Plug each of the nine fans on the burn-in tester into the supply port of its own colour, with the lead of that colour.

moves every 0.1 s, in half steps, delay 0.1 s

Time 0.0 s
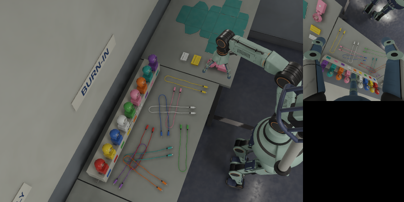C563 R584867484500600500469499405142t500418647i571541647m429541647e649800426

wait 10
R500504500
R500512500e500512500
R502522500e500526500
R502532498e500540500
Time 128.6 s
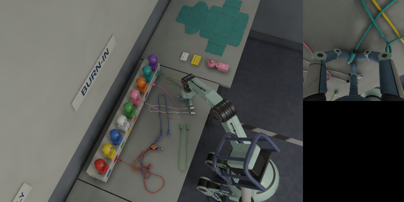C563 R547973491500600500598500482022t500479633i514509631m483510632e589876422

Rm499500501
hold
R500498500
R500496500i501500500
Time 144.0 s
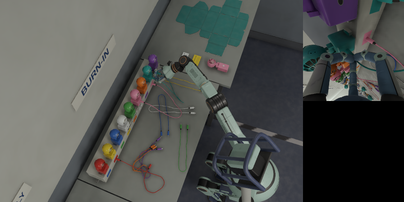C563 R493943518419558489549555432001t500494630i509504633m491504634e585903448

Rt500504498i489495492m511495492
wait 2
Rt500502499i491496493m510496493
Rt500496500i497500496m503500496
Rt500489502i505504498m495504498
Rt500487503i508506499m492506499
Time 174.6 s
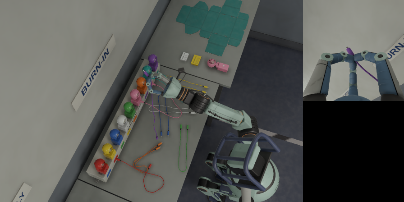C563 R490781417412469537472595512001t500494630i508504632m491504632e610858388

hold
hold
hold
hold
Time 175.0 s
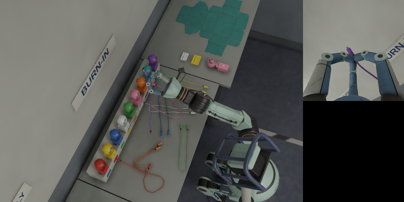C563 R490781417412469537472595512001t500494630i508504632m491504632e610858388

hold
hold
hold
hold
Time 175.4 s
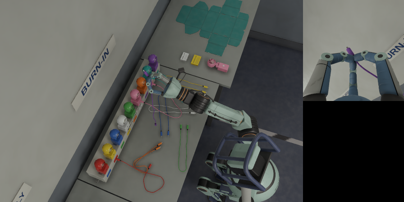C563 R490781417412469537472595512001t500494630i508504632m491504632e610858388

hold
hold
hold
hold
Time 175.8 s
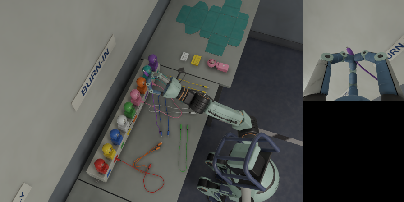C563 R490781417412469537472595512001t500494630i508504632m491504632e610858388

hold
hold
hold
hold
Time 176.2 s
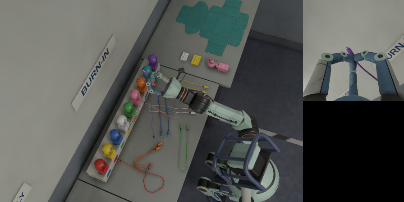C563 R490781417412469537472595512001t500494630i508504632m491504632e610858388

hold
hold
hold
hold
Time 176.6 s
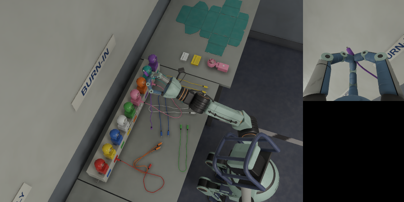C563 R490781417412469537472595512001t500494630i508504632m491504632e610858388

R485536511507504489500
R470572521516506480500
R465584527519508476500
R467582525521508476500
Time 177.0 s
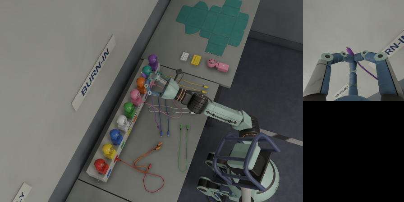C563 R485794421410476538484596522001t500494630i508504632m491504632e612857388

R466584523521506476500
R465586525521506474500t500504498i491496494m510496494
R465584527519506476500
R467586525512504479500m510496493
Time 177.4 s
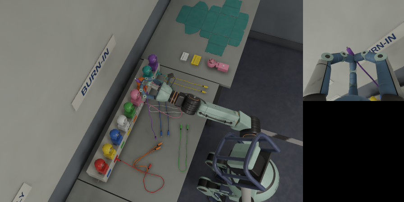C563 R478810426409485539500593536001t500494631i508504632m491504633e612857388

R476592520504502480500
R488600517500502482500
R500602520495502485500t500505497i490495492m511495492
R506604525493502485500t500506496i489494491m512494491
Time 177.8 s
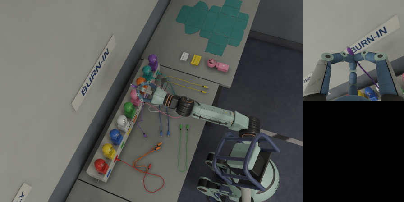C563 R474834431408498540514591538001t500494631i508504633m491504633e614857387

R509600529493502485500t500507495i487494490m513494490
R511600533493502487500i487493490m514493489
R514602536493502487500t500506496i489494491m512494491
R518600538491502487500t500505497i490495493m510495493
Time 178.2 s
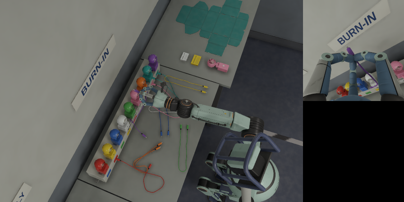C563 R476853438409507541522591534000t500494631i508504633m491504633e616857386

R520600540489502487500
R522598542489504489500
R522596544489504489500
R524594545487504489500i490495492m511495492
